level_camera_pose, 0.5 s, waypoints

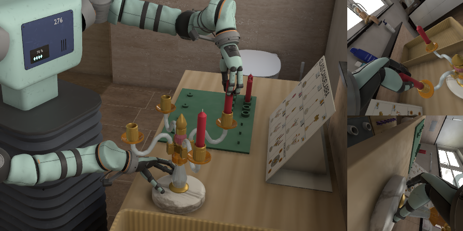R 1 782 1038, 75 59 -32, 44 -8 89, 78, tips 3 -5 103, 13 87 105, 3 84 106. L 156 500 1064, -1 100 -5, -39 5 92, 13, tips 13 -26 104, 20 -50 106, 5 -53 105. Base. Camera 818, 1 48 88, 100 -2 0
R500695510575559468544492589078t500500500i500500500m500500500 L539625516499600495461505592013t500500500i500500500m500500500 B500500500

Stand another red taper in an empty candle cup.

R500697509574559468545493589075t510502502i505496502 L539627516499600495461505592000t502490497i499506498m500504498
